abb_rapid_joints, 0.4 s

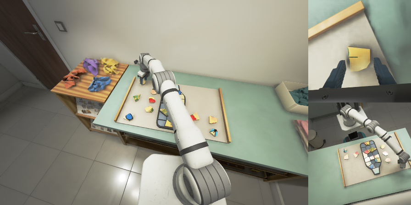R joints -22 75 35 6 64 -42, 776 315 41, 7 13 -99, 88 -47 0, 53. Torso joints 514. Base. Camera -1 157 739, 62 5 -79, 9 -100 0
MoveAbsJ [-22.2,74.7,35.4,6.1,63.6,-42.2], vmax, fine, tool0;
g_MoveTo 52.7;
Set_torso [514.4];
Set_base [0.0,0.0,0.0];

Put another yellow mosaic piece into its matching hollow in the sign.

MoveAbsJ [-22.2,75.9,34.8,6.1,62.9,-42.3], vmax, fine, tool0;
